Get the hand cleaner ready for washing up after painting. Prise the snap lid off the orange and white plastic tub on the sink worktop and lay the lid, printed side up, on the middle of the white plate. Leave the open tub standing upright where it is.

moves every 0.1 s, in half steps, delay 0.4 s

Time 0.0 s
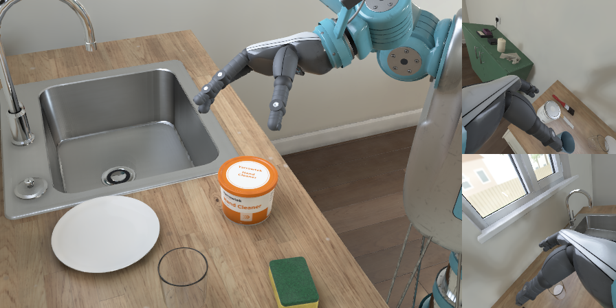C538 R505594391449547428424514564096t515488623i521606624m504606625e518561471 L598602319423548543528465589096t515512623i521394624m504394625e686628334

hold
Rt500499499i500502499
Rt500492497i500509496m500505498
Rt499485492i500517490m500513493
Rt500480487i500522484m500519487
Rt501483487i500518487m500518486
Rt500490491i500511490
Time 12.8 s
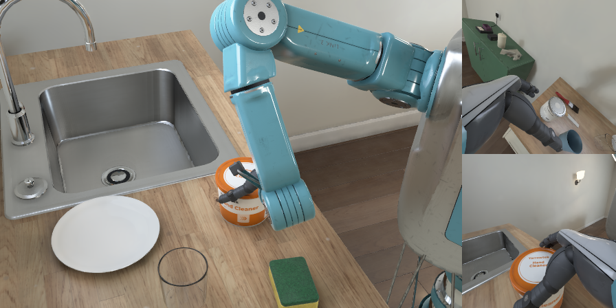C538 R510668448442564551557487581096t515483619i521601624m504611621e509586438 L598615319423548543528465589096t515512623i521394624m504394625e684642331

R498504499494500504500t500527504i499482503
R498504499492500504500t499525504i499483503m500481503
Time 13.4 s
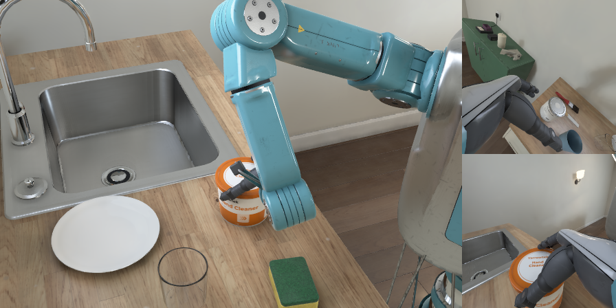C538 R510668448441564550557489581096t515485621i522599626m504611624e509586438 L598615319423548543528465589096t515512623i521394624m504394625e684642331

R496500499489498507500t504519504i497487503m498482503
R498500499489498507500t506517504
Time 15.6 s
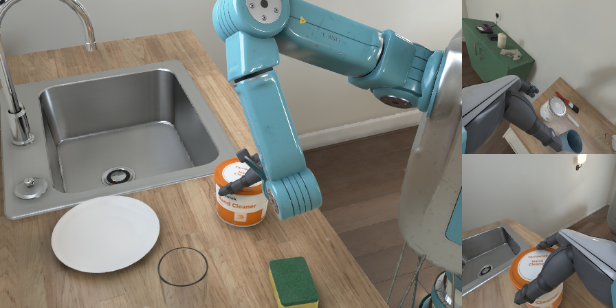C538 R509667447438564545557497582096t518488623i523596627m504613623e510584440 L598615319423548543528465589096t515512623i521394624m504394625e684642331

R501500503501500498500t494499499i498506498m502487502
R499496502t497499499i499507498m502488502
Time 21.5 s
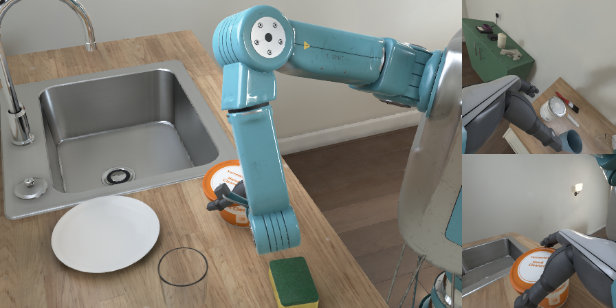C538 R504667442442557558556476579096t515481619i521610622m504612623e511589429 L598615319423548543528465589096t515512623i521394624m504394625e684642331

Rt500528505i500480504m500487502
R500496500t500520504i500488502m500488502
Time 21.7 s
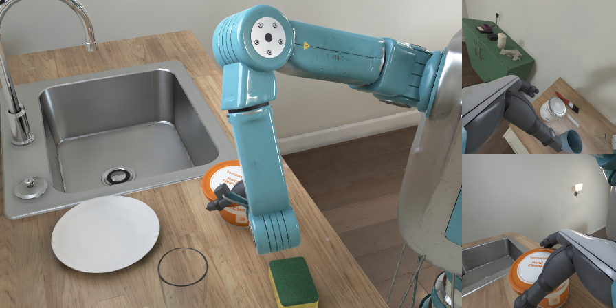C538 R504667442442557558556476579096t515481619i521608623m504611623e511589429 L598615319423548543528465589096t515512623i521394624m504394625e684642331

R499492502t499516504i499495502m501485504
R499486502t499509502i499504500m502486504
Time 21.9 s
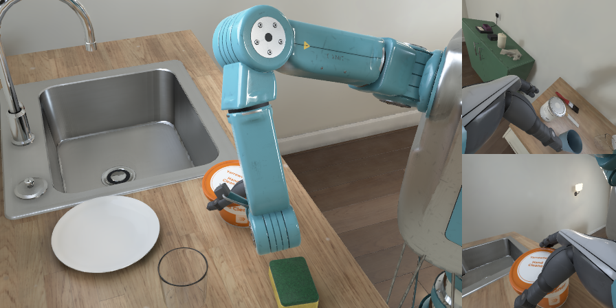C538 R504667442442557558556476579096t515485621i521601625m504612622e511589429 L598615319423548543528465589096t515512623i521394624m504394625e684642331

R500480500499500502500t498504501i499508499m502487504
R502470501495500507500t498501500i500508498m501488503
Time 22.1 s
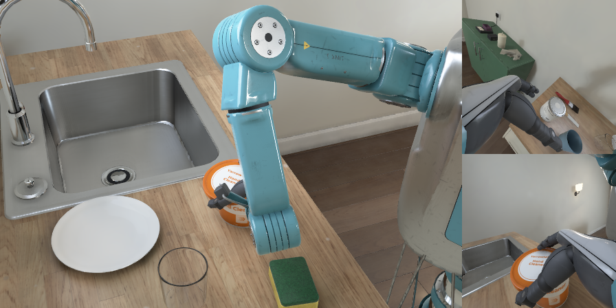C538 R504667442442557558556476579096t516489622i522592627m503614622e511589429 L598615319423548543528465589096t515512623i521394624m504394625e684642331

R502462501491500512500t499501500i500508498
R502458501488500515500t499499499i500503499m501490502
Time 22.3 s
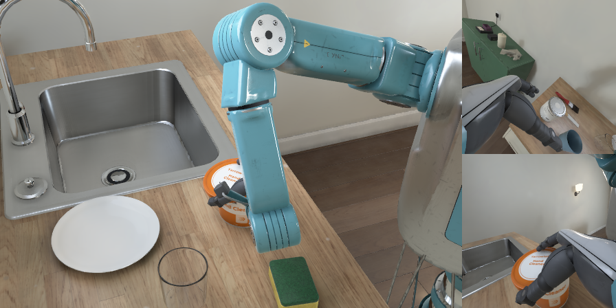C538 R504665443442557558556476579096t516489622i521593628m503615623e511588430 L598615319423548543528465589096t515512623i521394624m504394625e684642331

R501460503488500515500t499499500i500501500
R501476503t499499500
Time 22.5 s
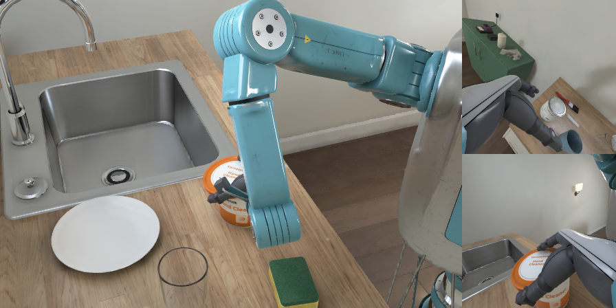C538 R504662443441557557557478580096t515487622i521598627m504614624e511585431 L598615319423548543528465589096t515512623i521394624m504394625e684642331

R500492500i500501500m500493502
R500500500500500500500t499503501
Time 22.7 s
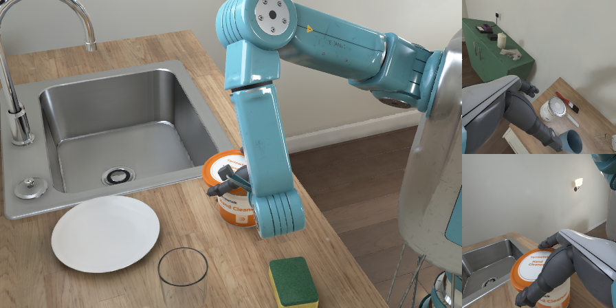C538 R504658442438556555557485581096t515485621i521601626m504612624e512581435 L598615319423548543528465589096t515512623i521394624m504394625e684642331

Rt499502500m500495501
R500500500i500502500
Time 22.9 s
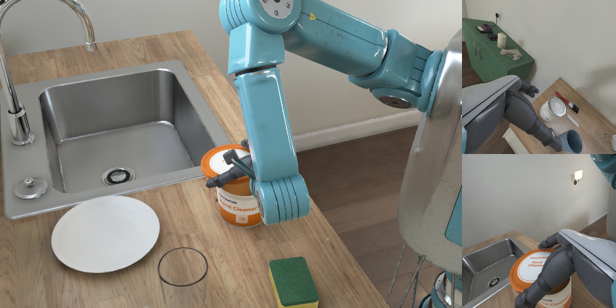C538 R504655443436555553558490581096t515482620i521601626m505610624e513578437 L598615319423548543528465589096t515512623i521394624m504394625e684642331

R498500499t500501500
R486500497500494500500
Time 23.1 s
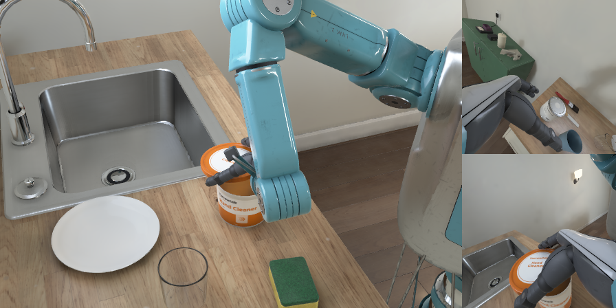C538 R504655443436555553558490581096t515482620i521601626m504610625e513578437 L598615319423548543528465589096t515512623i521394624m504394625e684642331

R472502494499484502500t500506502i500499500m500495501
R455504489499474502500t500507503i500498501
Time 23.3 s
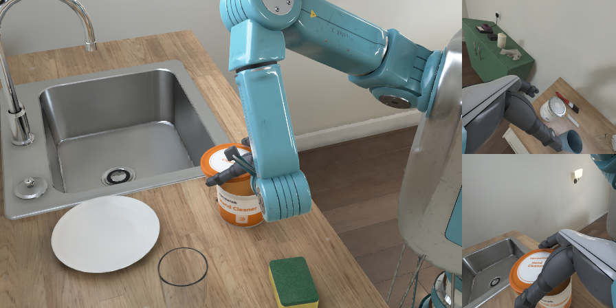C538 R504655443436555553558490581096t514482620i521602625m504610625e513578437 L598615319423548543528465589096t515512623i521394624m504394625e684642331

R443506487499468504500t500507502m500494501
R437506487499466504500t499504501i500501500
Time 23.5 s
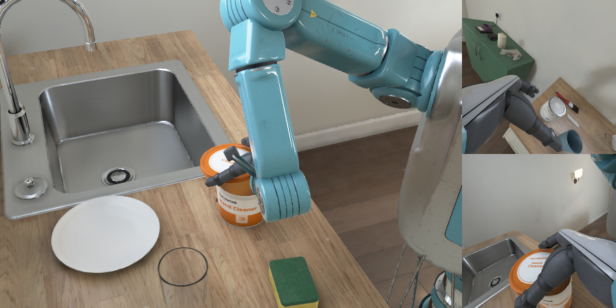C538 R503655442435555552556490582096t515482620i521602626m504610625e513578437 L598615319423548543528465589096t515512623i521394624m504394625e684642331

R434506488499464504500t499503500i500502499m500494501
R434508488499464504500t499501500i500503499
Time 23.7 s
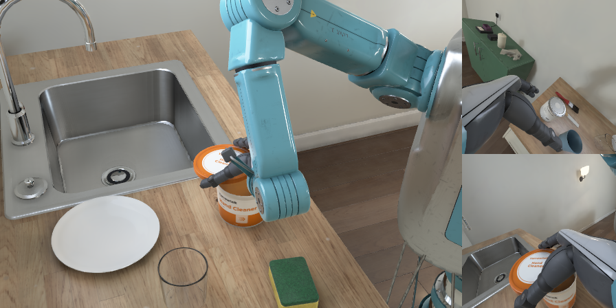C538 R498655441430555545549490587096t515483620i521599626m504611624e513578437 L598615319423548543528465589096t515512623i521394624m504394625e684642331

R434508488499464504500t499500500
R434508488499464502500t499503501i500502499m501492501
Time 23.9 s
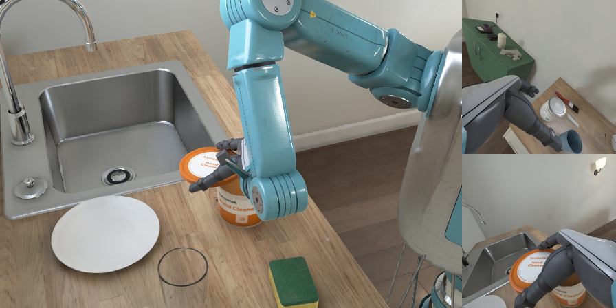C538 R491656440424554536538491592096t515484621i521599626m504612624e513578438 L598615319423548543528465589096t515512623i521394624m504394625e684642331

R434508488499464502500t499505502i500501500
R432510487499464504500m501493501
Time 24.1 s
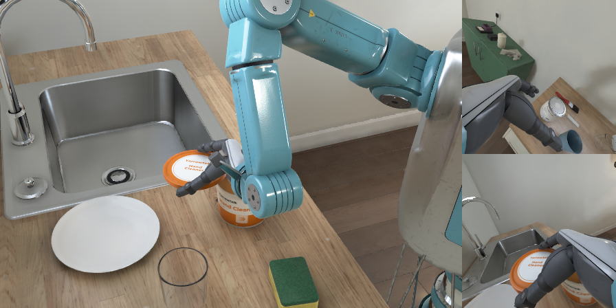C538 R484657438420554526526492596096t515484620i521598626m504611624e513578439 L598615319423548543528465589096t515512623i521394624m504394625e684642331

R430514487499464504500
R430520487499464504500t499503500i500502499m500494501
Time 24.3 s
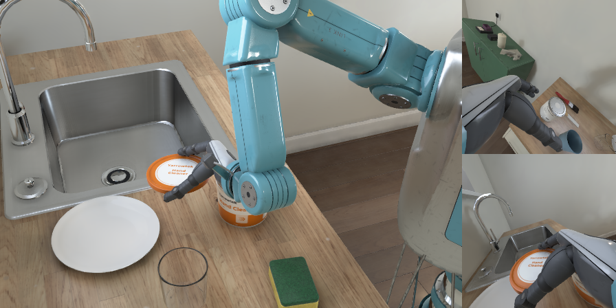C538 R476658436417553515513493599096t515483620i521599626m504611624e513578441 L598615319423548543528465589096t515512623i521394624m504394625e684642331

R428526486499464504500t499501500i500503499
R430542488499466504500
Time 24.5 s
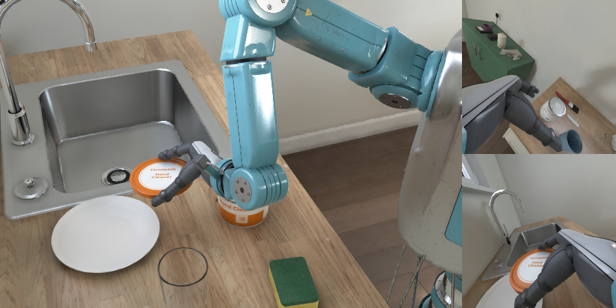C538 R469659435415552504500493600096t515483621i521598627m504611624e512578443 L598615319423548543528465589096t515512623i521394624m504394625e684642331

R436556489499472502500
R452568491499484502500t499504501i500502500m500493502
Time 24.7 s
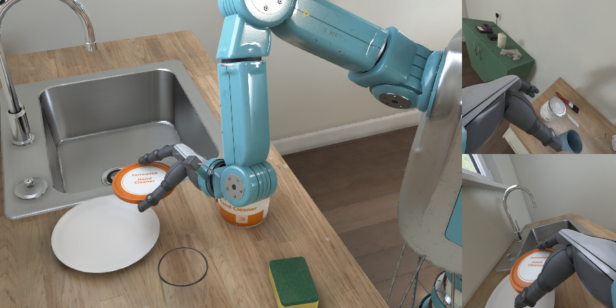C538 R461660433414551492487493599096t515484621i521599626m504612624e511579445 L598615319423548543528465589096t515512623i521394624m504394625e684642331

R471570493
R484562498500498500500t500503501i500502500
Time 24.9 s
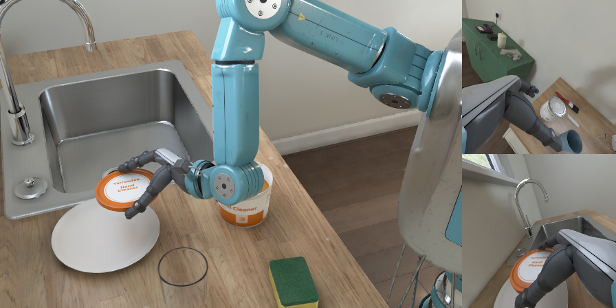C538 R454664431415550481475493597096t515483620i521599626m504611624e510582446 L598615319423548543528465589096t515512623i521394624m504394625e684642331

R490548498m501494501
R494534498t499501500i500502499
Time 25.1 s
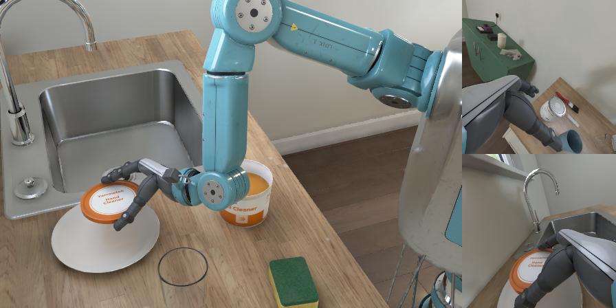C538 R448671430417550476469493595096t515483620i521600626m504611624e507589445 L598615319423548543528465589096t515512623i521394624m504394625e684642331

R498526499t499501500
R500516500t499501500
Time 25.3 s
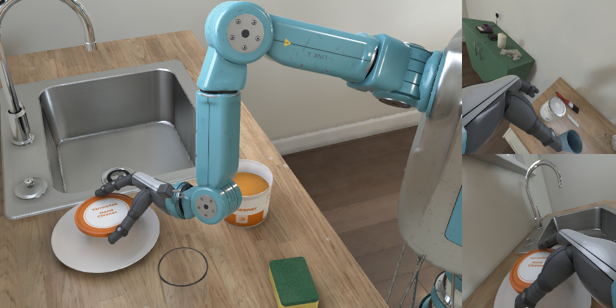C538 R446678429417549476468493595096t515484621i521601626m504611624e505595443 L598615319423548543527465589096t515512623i521394624m504394625e684642331

R500508500
Rt499504501i500502499m500494501
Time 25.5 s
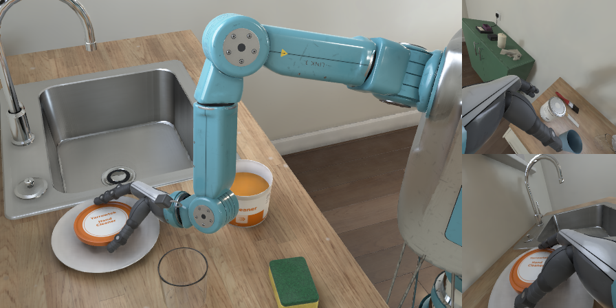C538 R445682429417549475468493594096t515483621i521600626m504611624e504598442 L598615319423548543528465589096t515512623i521394624m504394625e684642331

Rt499505501
Rt499506502
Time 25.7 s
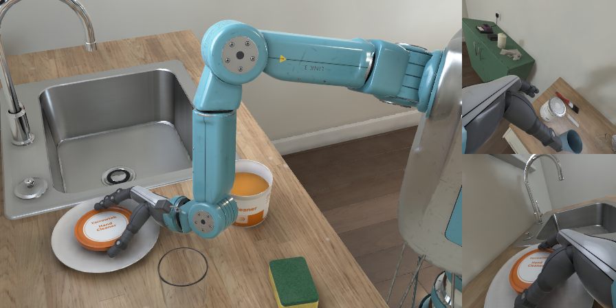C538 R445684429417549475468493594096t515482620i521599626m505611624e504600442 L598615319423548543528465589096t515512623i521394624m504394625e684642331

Ri500503499m500493501
Ri500502499m500494501
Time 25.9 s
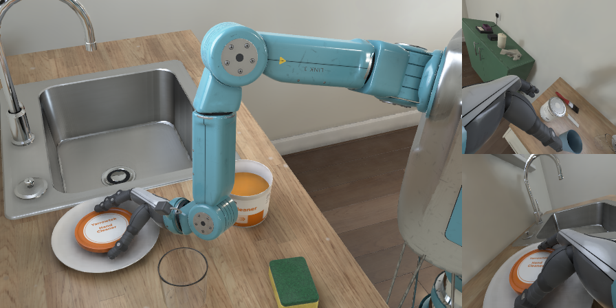C538 R445685429417549475468493594096t515482620i521598626m505611624e504600441 L598615319423548543528465589096t515512623i521394624m504394625e684642331

Rt500501500i500501500m500498501
Rt500499499m500499500
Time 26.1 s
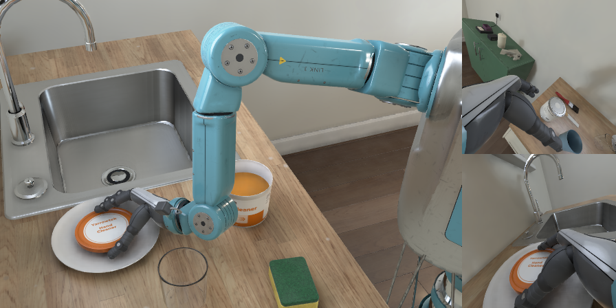C538 R445685429417550475468493594096t515484620i520597627m504611624e504600441 L598615319423548543528465589096t515512623i521394624m504394625e684642331

Rt500497498i500503499m500500499
Rt500497498i500503499m500501499
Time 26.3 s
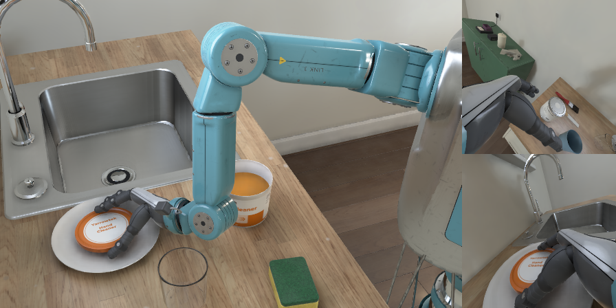C538 R445685429417550475468493594096t515484621i520596627m504612624e504600442 L598615319423548543528465589096t515512623i521394624m504394625e684642331

Rt499497499i500504499m500503499
Rt500496498i500507497m500504497
